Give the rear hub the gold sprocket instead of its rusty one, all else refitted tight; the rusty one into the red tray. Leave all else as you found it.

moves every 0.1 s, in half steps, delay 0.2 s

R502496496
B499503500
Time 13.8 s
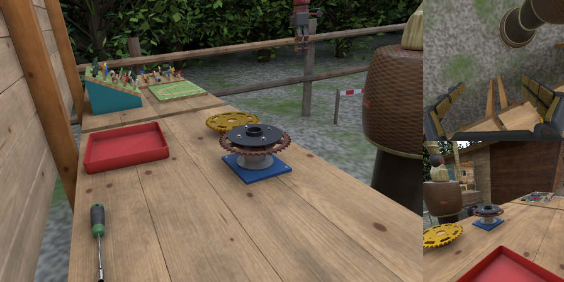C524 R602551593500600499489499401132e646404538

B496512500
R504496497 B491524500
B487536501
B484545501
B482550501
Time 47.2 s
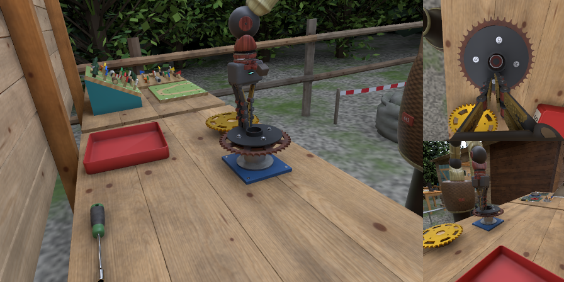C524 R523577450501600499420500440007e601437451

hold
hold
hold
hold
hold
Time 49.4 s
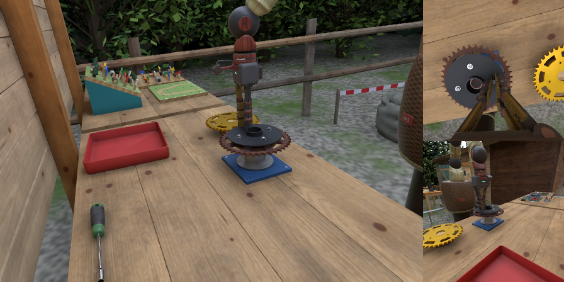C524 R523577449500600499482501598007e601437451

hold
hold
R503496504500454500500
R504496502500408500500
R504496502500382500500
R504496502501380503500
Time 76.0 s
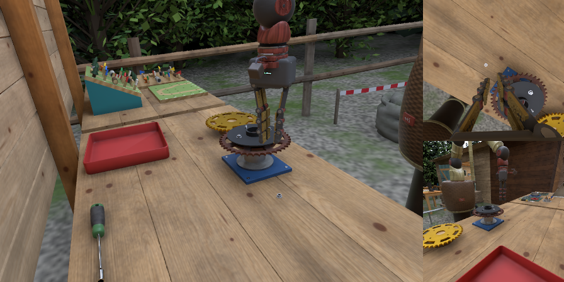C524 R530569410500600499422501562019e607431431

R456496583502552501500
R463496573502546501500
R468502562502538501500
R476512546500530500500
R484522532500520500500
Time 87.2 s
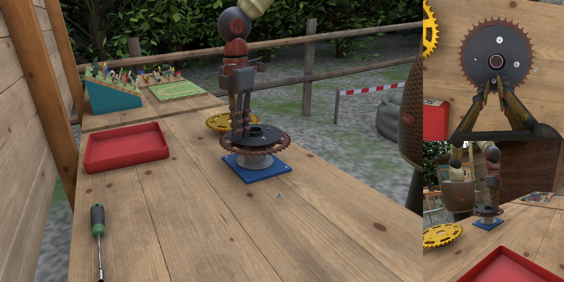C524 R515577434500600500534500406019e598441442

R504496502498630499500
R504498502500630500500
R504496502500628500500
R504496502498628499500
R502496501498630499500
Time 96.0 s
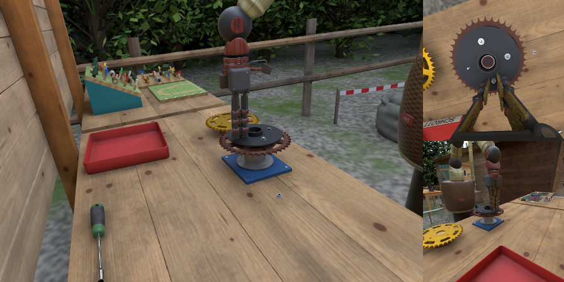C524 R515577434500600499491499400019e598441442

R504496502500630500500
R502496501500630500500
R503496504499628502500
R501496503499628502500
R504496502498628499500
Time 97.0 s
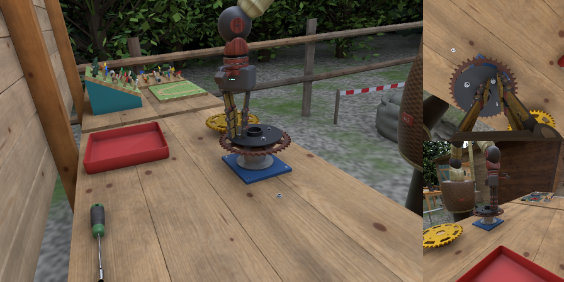C524 R515577434500600500426501567014e598441442

R501496503
R501496503499500502500
hold
hold
hold
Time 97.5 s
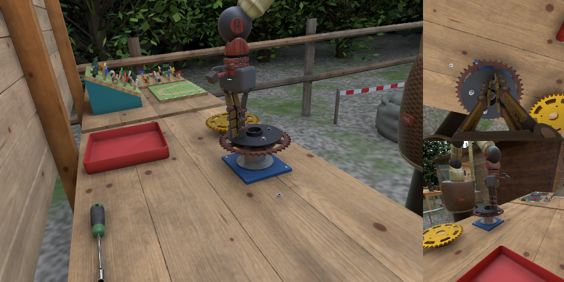C524 R516577433500600499437501577007e598441442

R501496503500450500500
R503496504500400500500
R503496504501372503500
R503496504501370503500
R501496503501368503500
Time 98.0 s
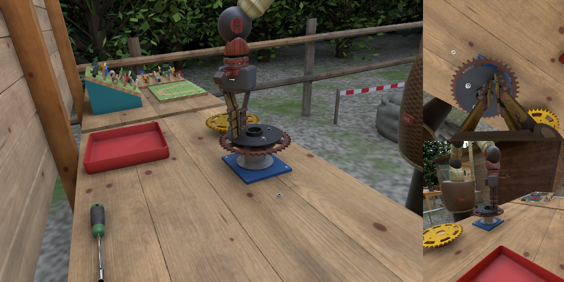C524 R516577434501600499406501535007e598441442

R501496503500368500500
R501496503500370500500
R501496503502372501500
R501496503502372501500
R501496503500370500500
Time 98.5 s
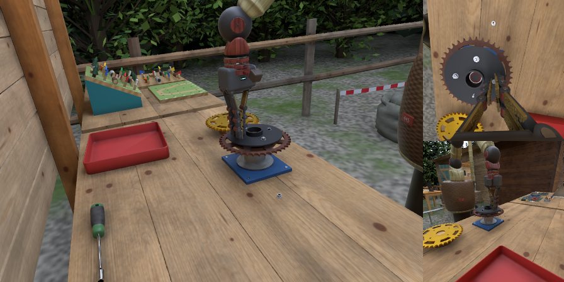C524 R516577434500600499428500431007e598441443

R501496503500370500500
R501496503499372502500
R499496502499372502500
R500496500502378501512
R502496501502420501500
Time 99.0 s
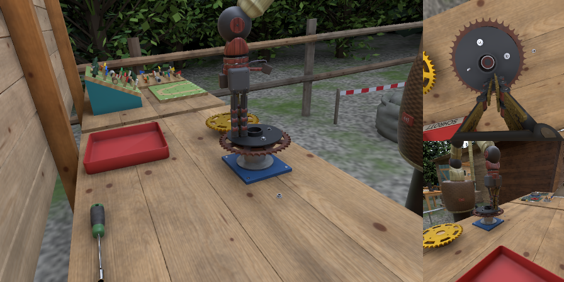C524 R515577434500600499530499405007e598441443

R502494501499466502500
hold
R504496502500500500500
hold
hold
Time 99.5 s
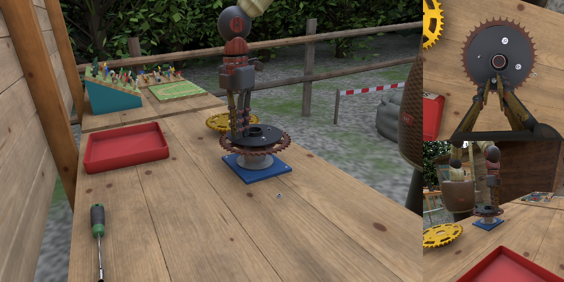C524 R515577434500600499562499421019e598441443

hold
R504496502500508500500
R504496502500550500500
R504496502500596500500
R502496501500622500500
R502496501499628502500
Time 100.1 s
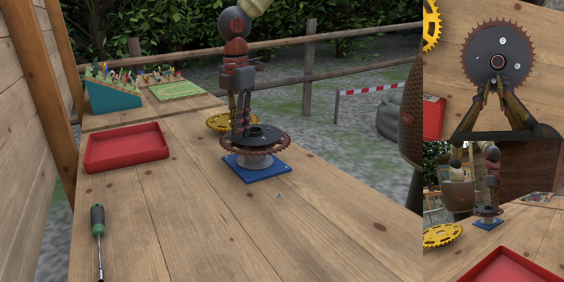C524 R515577434500600500544499410019e598441442

R502496501497630501500
R504496502498630499500
R503496504498628499500
R504498502500628500500
R504496502500628500500
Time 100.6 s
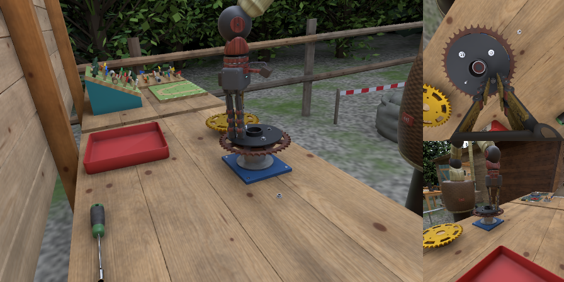C524 R515577434501600499439500421019e598441443

R504496502500630500500
R501496503500630500500
R502496501498630499488
R504496502497628501500
R504496502499620502481
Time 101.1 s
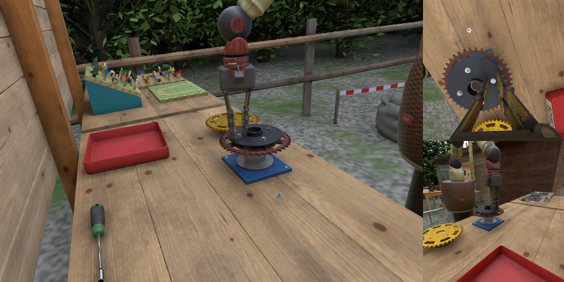C524 R515577434501600500402501519019e598441442

R504496502500580500500
hold
R500496504500506500500
hold
hold
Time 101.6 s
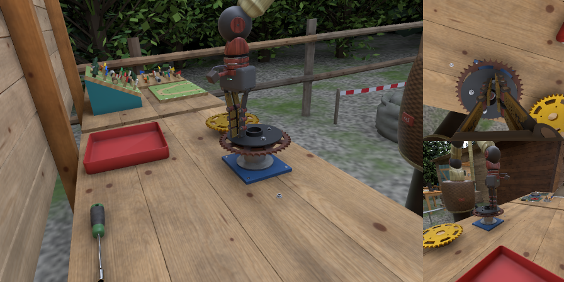C524 R516577433501600499436501577007e598441442

hold
hold
R501496503501450503500
R501496503501400503500
R503496504501372503500
R503496504500370500500
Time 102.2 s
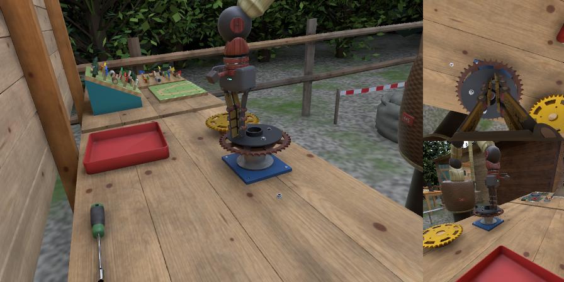C524 R516577433500600499422501563007e598441442

R501496503502368501500
R501496503502368501500
R501496503501370503500
R500496504500370500500
R501496503500370500500
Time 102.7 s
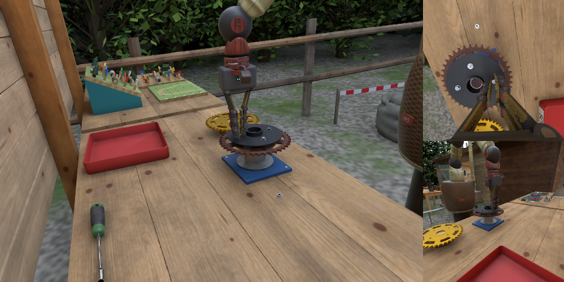C524 R516577434500600500409500458007e598441442

R501496503500370500500
R501496503499370502500
R501496503499370502500
R499496502501370503500
R499496502502380501512
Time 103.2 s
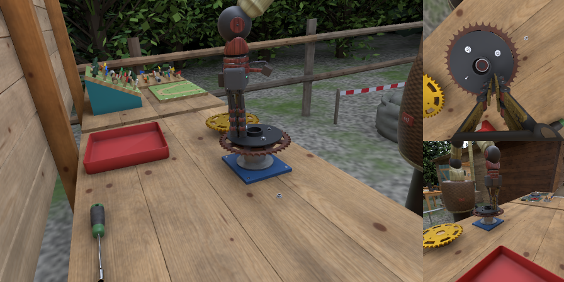C524 R515577434501600499498499400007e598441443

R502496501502420501500
hold
hold
hold
hold
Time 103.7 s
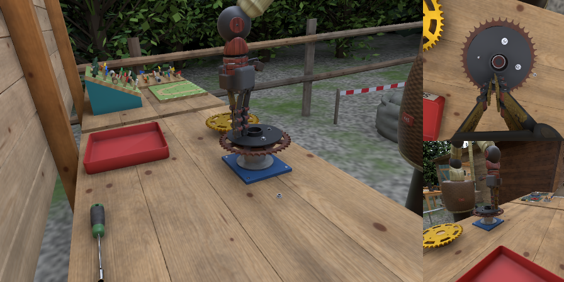C524 R515577434501600499562499421007e598441443

hold
hold
hold
hold
R504496502500508500500
R504496502500548500500
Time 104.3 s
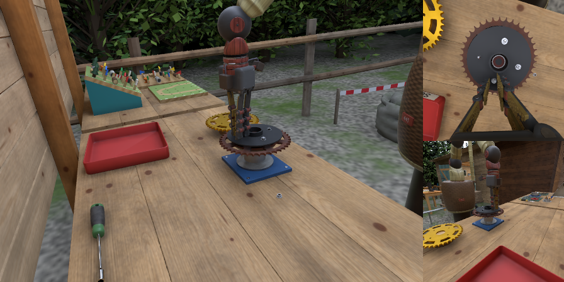C524 R515577434500600500561499421019e598441442

R502496501500594500500
R502496501497622501500
R502496501497628501500
R504496502498630499500
R504496502500630500500
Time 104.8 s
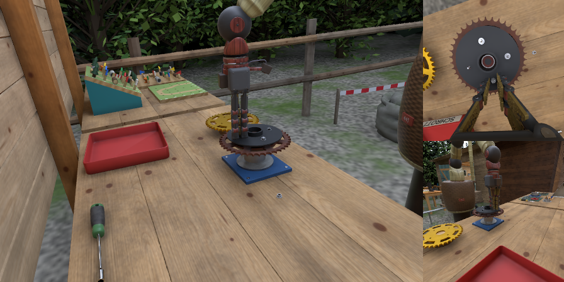C524 R515577434500600499502499400019e598441442

R504496502500630500500
R504496502500628500500
R504496502498628499500
R504496502498628499500
R501496503498630499500
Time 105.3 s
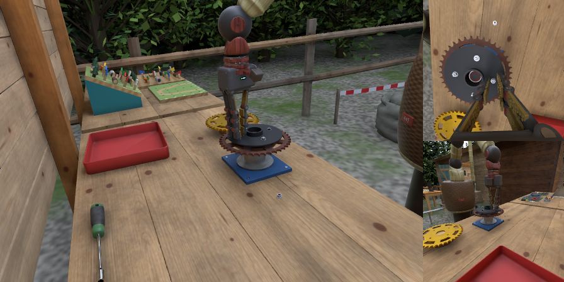C524 R515577434500600500407500464019e598441442

R501496503500630500488
R502496501500630500500
R504496502500620500481
R504496502500578500500
R504496502500534500500
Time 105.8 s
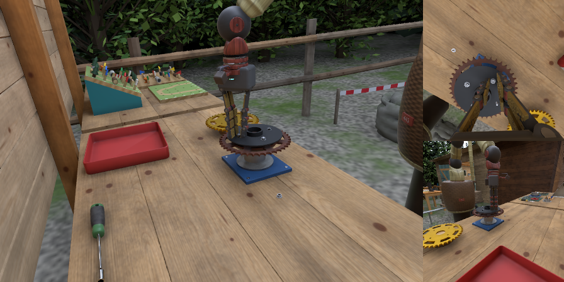C524 R515577434501600499420501560019e598441442

R502496501
hold
hold
hold
hold
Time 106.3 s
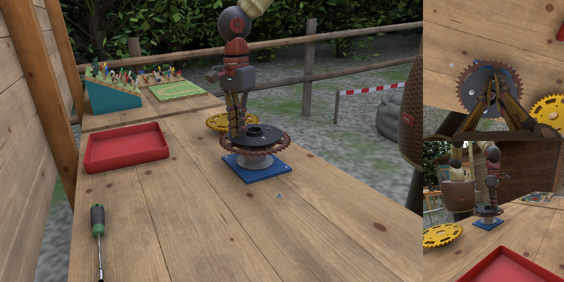C524 R516577433501600499437501577007e598441442

R501496503499450502500
R503496504501400503500
R503496504501372503500
R503496504501370503500
R501496503500368500500
